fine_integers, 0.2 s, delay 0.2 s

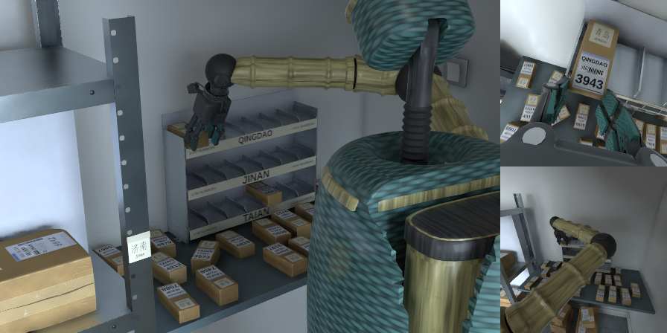R 895 33 328, 46 9 -88, 19 -98 0, 57. Base. Camera -758 665 910, 85 -40 -35, -43 -90 -1
89516,3325,32762,-29931,-2908,-7435,5730,0,0,0

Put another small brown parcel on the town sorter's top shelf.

89542,3284,32631,-29953,-2765,-7335,7347,6,0,2
